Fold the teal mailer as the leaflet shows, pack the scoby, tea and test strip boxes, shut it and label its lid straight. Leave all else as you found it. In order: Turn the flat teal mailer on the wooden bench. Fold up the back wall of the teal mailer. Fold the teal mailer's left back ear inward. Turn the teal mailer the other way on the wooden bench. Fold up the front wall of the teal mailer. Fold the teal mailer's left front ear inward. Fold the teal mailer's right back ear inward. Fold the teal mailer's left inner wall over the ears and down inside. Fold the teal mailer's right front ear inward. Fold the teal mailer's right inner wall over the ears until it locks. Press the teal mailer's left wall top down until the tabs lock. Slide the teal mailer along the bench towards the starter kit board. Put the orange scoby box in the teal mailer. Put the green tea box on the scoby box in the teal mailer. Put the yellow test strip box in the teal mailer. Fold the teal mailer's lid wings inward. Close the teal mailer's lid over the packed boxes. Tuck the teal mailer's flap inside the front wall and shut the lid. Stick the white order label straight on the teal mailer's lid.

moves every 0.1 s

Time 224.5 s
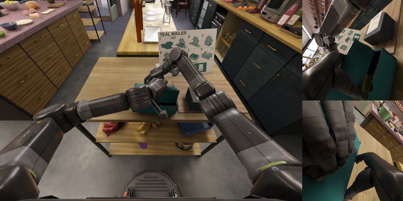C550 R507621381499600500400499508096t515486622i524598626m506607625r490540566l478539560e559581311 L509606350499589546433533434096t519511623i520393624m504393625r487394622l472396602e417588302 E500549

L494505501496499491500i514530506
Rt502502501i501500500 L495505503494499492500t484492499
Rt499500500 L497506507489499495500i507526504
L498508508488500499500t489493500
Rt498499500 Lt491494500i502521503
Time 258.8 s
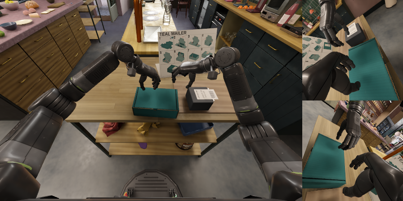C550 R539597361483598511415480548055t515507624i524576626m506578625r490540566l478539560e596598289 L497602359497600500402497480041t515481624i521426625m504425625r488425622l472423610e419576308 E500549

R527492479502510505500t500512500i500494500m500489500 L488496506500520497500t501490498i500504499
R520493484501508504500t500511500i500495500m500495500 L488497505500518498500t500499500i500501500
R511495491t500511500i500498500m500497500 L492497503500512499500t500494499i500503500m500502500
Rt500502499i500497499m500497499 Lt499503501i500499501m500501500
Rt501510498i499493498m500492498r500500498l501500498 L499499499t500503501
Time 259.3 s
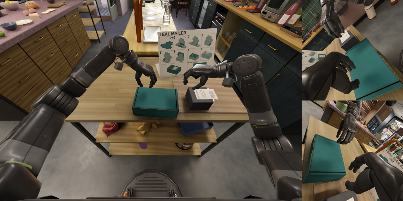C550 R548594355479597516422474557030t515523624i524567625m506568625r490540566l478539560e603601280 L493601361500600500400500504031t515475623i521429625m504428625r488427622l473425610e421574309 E500549

Rt500503500i500501500m500499500r499500500l501500500 L499499498500500500500m500499500
Rt500507499i500498500m500498499r500500499l500500499 L499499498
Rt501515497i499494499m500495498r500501498l500500498
Rt499499501i500502501m500503501r500500501l500500501
Rt499494502 L498500499
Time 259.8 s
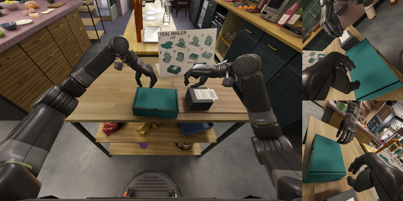C550 R548594355479597515422474557012t516535622i523562625m506562624r490540564l479539558e603601280 L493601361500600500400500504036t515479624i521428626m504427625r488427622l473425610e421574309 E500549

L497500499
Ri500502500
hold
hold
hold
R514500498502498503500
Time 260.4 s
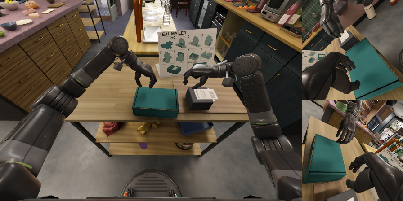C550 R548594355479597515422474557026t515526625i523567626m506567625r490540566l479539560e603601280 L493601361500600500400500504036t515479624i521428626m504427625r488427622l473425610e421575309 E500549

R531501497503495507500
R549502496505492511500
R557502496506490513500
R561503496507489514500
R562503496507489514500
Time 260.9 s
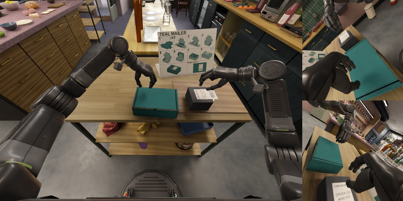C550 R569595354460590519422456544026t515526625i523567626m506567625r490540566l479539560e609602271 L492601361500600500400500504036t515479624i521428626m504427625r488427622l473425610e421575309 E500549

R562503496507489513500
R560503497507489513500
R557503497506489512500
R553503497506490511500
R540513498505491510500
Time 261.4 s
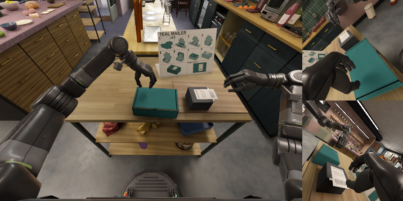C550 R598597353437575519428434524026t515526625i523567626m506567625r490540566l479539560e613594276 L492601361500600500400500504036t515479624i521428626m504427625r488427622l473425610e420575309 E500549

R523529501504493508500
R504538503502495504500
R491537503
R489525501
R493512499
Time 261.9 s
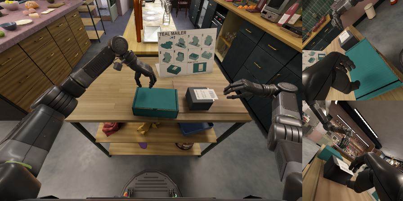C550 R602612354430569517433428516026t515526625i523567626m506567625r490540566l479539560e610589284 L492601361500600500400500504036t515479624i521428626m504427625r488427622l473425610e420575309 E500549

R498501499500500500500
hold
hold
R489501500
R480502501
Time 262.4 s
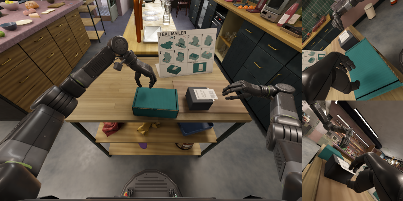C550 R601613355430569517433428516026t515526625i523567626m506567625r490540566l479539560e609590284 L492601361500600500400500504036t515479624i521428626m504427625r488427622l473425610e420575309 E500549

R477503501
R480501501500501500500
R483501501
R484500502
R485499502
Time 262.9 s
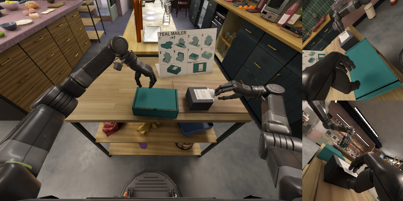C550 R591615356430569518433428517026t515526625i523567626m506567625r490540566l479539560e606598280 L492601361500600500400500504036t515479624i521428626m504427625r488427622l473425610e421575309 E500549

R486499502
R491499501
R495499500
hold
Rt500504500i500497500m500497500
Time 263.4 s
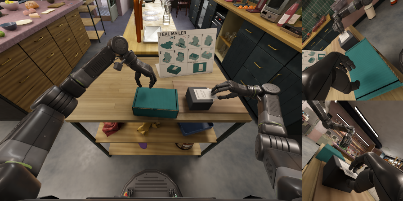C550 R588615357430569518433428517026t515526625i523567626m506567625r490540566l479539560e604600280 L492601361500600500400500504036t515479624i521428626m504427625r488427622l473425610e421575309 E500549

Rt500506500i500494500m500495500
Rt500506500m500495500
Rt500505500i500494500m500495500
Rt500505500i500494500m500495500
Rt500505500i500494500m500494500
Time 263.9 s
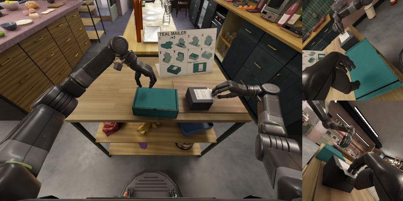C550 R588615357430569518433428517010t515535625i524559626m506560626r490540566l479539560e604600280 L492601361500600500400500504036t515479624i521428626m504427625r488427622l473425610e421575309 E500549

Rt500505500i500497500m500497500
Rt500503499i500497499m500498499
Rt501507497i499495498m500496497r500500499l500500499
Rt501508497i499494498m500494497r500500497l500500497
hold
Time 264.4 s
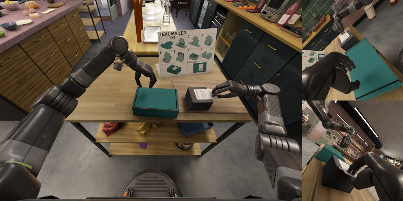C550 R588615357430569518433428517006t515538624i524557626m507559626r490540564l478539558e604600280 L492601361500600500400500504036t515479624i521428626m504427625r488427622l473425610e421575309 E500549

Rt500505499r500500497l501500497
Rr500501498l501501498
Ri499494498r500501498
Rt500506498m499494498r500501498l500501499
Rt500508498i499493498r500501498l500500498
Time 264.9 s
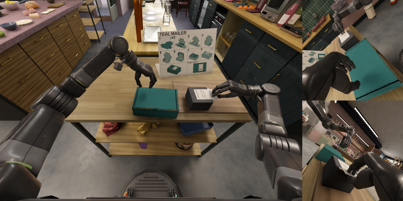C550 R588615357430569518433428517005t515538624i524557626m506559626r490541561l479540555e604600280 L493601361500600500400500504036t515479624i521428626m504427625r488427622l473425610e421575309 E500549

Rt501509497i498493497m499493497r500501498l500500498
Rt501509497i498492497r500501498
R499499499t501510497m500492497r500501498l500501498
R498492499t501510497i498491497m500491496r500501498
R497483499r500501498l500501498
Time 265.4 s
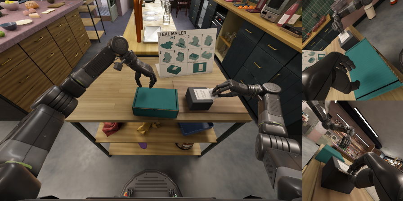C550 R588613357430569518433428517000t515542623i523555625m507557625r490542558l478541552e604600280 L493601361500600500400500504036t515479624i521428626m504427625r488427622l473425610e421575309 E500549

R496477499i498491497m499492496
R496472499m499493497r499501498 L499498499
R495468498t501508497i499495498
R494464498m500496499
R493462499m500498499e505493502
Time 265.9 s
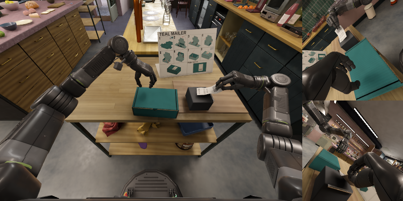C550 R585599357430569518433428517000t515543623i523552624m506553624r489543556l478542551e605599280 L492601361500600500400500504036t515479624i521428626m504427625r488427622l473425610e421574309 E500549

R492461499e505492503
R492464499e504492504
R493470498
R495481499
R498491499
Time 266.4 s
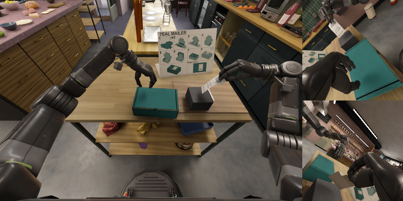C550 R583585357430569518433428517000t515543623i523552625m506553624r489543556l478542551e607596281 L493601361500600500400500504036t515479624i521428626m504427625r488427622l473425610e421574309 E500549

R499497499
hold
hold
R489496497498506496500 L500499499
R478494496497513493500
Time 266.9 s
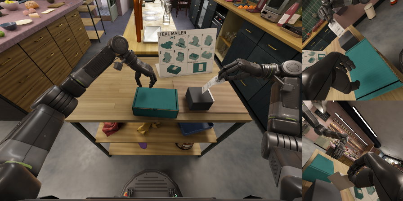C550 R581584356433572520431430521000t515543623i523552624m506553624r489543556l478542551e607596280 L493601361500600500400500504036t515479624i521428626m504427625r488427622l473425610e421574309 E500549

R471492494496517491500 L501499500
R470492493496518491500 L501498500
R471491494496518491500 L502498501
R471492494496518491500 L502499501
R470493495496518492500 L502500501
